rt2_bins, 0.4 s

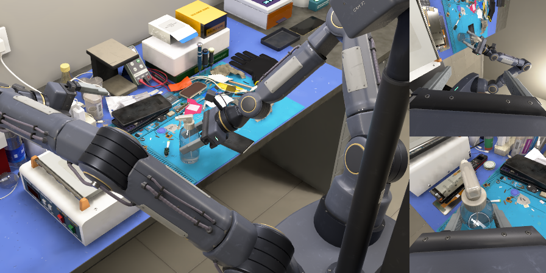R 539 -61 822, 60 54 -59, 67 -74 0, 56. L 548 214 1059, -17 -85 -50, -10 -49 86, 110. Camera -345 761 1847, 54 -55 -64, -71 -71 1

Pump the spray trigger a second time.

0 128 128 128 128 128 128 47 128 128 128 128 128 128 1
